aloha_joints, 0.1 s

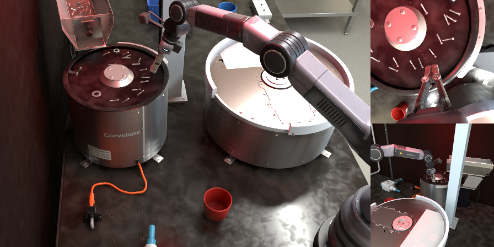R joints 3 64 37 13 62 142, 679 0 265, 32 19 -93, 50 -87 0, 0. Camera 80 708 1017, 39 -57 -73, -79 -61 6
[0.060, 1.113, 0.649, 0.235, 1.074, 2.478, 0.00]

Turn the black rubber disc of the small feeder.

[0.059, 1.122, 0.660, 0.238, 1.052, 2.474, 0.00]
